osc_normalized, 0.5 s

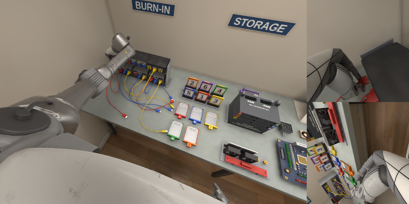R 229 -224 89, 62 71 32, 49 -4 -87, 9, tips 16 33 135, 16 68 135, 7 47 80, -11 44 71. L 753 580 160, 18 2 -98, 1 -100 -2, 5, tips 16 -35 134, 17 -64 135, 7 -49 68, -11 -47 60. Base. Head 22 55. Camera 118 28 756, 53 22 -82, 38 -93 0

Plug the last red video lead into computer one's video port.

[-0.004, -0.002, 0.000, 0.000, 0.000, 0.000, 0.83, 0.000, 0.000, 0.000, 0.000, 0.000, 0.000, 0.000, 0.000, 0.000, 0.000, 0.000, 0.000, 0.049, -0.011, 0.000, 0.000, 0.000, 0.000, 1.00, -0.006, 0.004, -0.001, 0.000, 0.000, 0.000, 0.000, 0.000, 0.000, 0.000, 0.000, 0.000, 0.000, 0.000, 0.000, 0.000, 0.000]
